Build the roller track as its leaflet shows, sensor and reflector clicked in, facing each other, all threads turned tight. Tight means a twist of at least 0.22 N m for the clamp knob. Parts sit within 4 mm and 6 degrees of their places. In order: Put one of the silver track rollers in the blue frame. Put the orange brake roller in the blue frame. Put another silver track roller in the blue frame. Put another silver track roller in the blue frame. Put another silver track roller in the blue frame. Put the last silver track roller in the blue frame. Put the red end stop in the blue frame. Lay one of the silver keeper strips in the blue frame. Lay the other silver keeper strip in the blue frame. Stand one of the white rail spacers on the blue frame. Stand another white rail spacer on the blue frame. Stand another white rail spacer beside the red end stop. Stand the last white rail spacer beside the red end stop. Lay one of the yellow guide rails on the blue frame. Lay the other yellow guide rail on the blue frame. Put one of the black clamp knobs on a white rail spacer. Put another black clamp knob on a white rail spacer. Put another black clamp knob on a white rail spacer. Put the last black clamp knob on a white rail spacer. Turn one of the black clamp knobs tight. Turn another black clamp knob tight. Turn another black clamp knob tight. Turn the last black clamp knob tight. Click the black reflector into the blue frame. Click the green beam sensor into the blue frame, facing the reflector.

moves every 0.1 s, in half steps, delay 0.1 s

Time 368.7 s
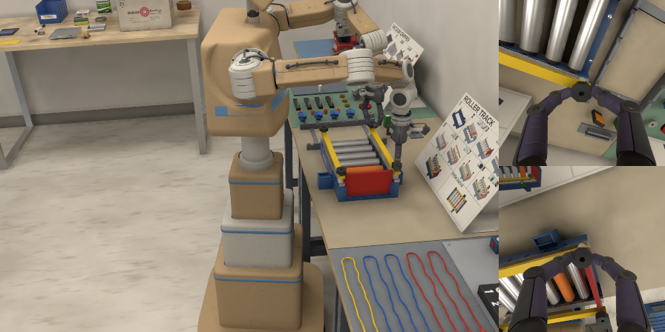C530 R608712620500600500464500407025t500480646i500521646e566620592 L604712696500600500463500593025t500521645i500479646e580615737

R496496498500610500500e502518506 L497496500500612500500
R494496499500612500500e500506510 L497496500500614500500e498494488
R494496499500612500500e500498510 L496496501502614499500e502508499
R494496499500610500500 L496496501500612500500
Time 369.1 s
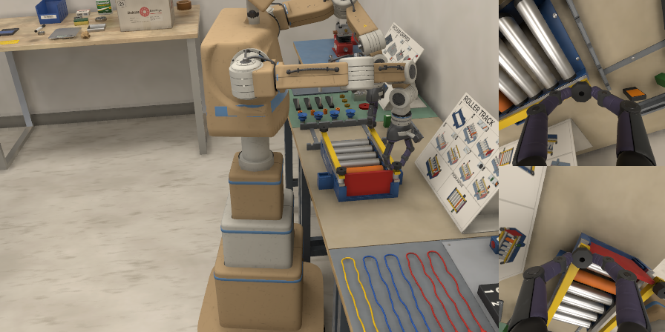C530 R608712620500600500406500466025t500479646i500521646e566623592 L604712696500600500547500588025t500521645i500479646e580611735

R494496499500612500500e501502507 L496496501500614500500e501500494
R494496499500610500500 L496496501500612500500e502508499
R494496499500612500500e502502509 L496496501500614500500
R494496499502612499500e501498507 L496496501500614500500e499506496
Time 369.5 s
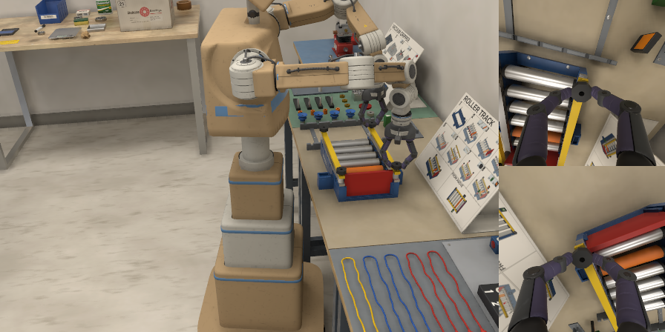C530 R608712619500600500412500547025t500480646i500521646e566624592 L604712696500600500597500523025t500521645i500479646e580611735

R494496499500612500500e501500507 L496496501500614500500e503508497
R494496499500614500500e502506509 L496496501500614500500
R496496501500612500500e501504507 L496496501500614500500e502500493
R494496499502612499500e501502507 L496496501500614500500e500510500
